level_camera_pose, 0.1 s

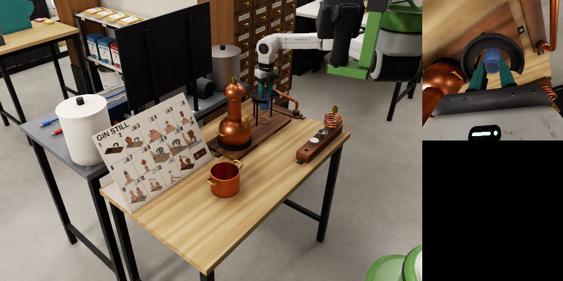R 214 762 1488, 0 100 0, 88 0 47, 30. Base. Camera 921, -2 56 83, 100 4 0
R554690622500600500588500547030 B500500500

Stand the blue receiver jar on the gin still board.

R554697622500600500588500547000
